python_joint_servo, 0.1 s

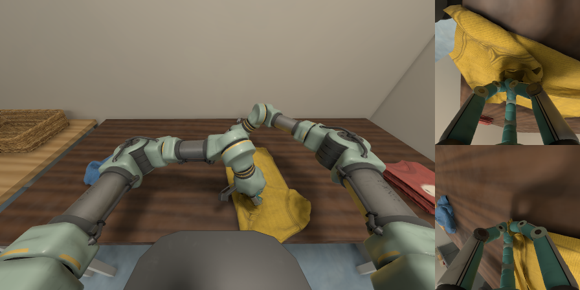R joints 83 22 -87 60 -86 73 -52, 645 -34 833, 7 61 -79, -45 -69 -57, 3, tips 0 -6 148, 9 7 146, -8 7 148. L joints 78 6 -78 113 -134 100 133, 368 -130 850, 0 -37 -93, 50 80 -32, 0, tips 0 3 145, -2 -8 145, -9 3 142. Torso joints 254. Base. Head 0 40. Camera 112 -1 1299, 76 0 -65, 0 -100 0
right.servo_j([1.453, 0.383, -1.518, 1.051, -1.508, 1.275, -0.910])
right.gripper.move(0.003)
right.move_thumb(0.000, -0.006, 0.148)
right.move_index(0.009, 0.007, 0.146)
right.move_middle(-0.008, 0.007, 0.148)
left.servo_j([1.358, 0.110, -1.362, 1.964, -2.331, 1.748, 2.316])
left.gripper.move(0.000)
left.move_thumb(0.000, 0.003, 0.145)
left.move_index(-0.002, -0.008, 0.145)
left.move_middle(-0.009, 0.003, 0.142)
torso.move(0.254)
base.move(0.000, 0.000, 0.000)
head.move(0.000, 0.699)

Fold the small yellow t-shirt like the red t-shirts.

right.servo_j([1.430, 0.392, -1.497, 1.042, -1.486, 1.266, -0.941])
right.gripper.move(0.047)
right.move_thumb(0.000, 0.028, 0.121)
right.move_index(-0.028, -0.016, 0.111)
right.move_middle(0.030, -0.018, 0.109)
left.servo_j([1.334, 0.105, -1.378, 1.954, -2.351, 1.730, 2.316])
left.gripper.move(0.042)
left.move_thumb(0.000, -0.027, 0.122)
left.move_index(-0.031, 0.018, 0.110)
left.move_middle(0.022, 0.013, 0.116)
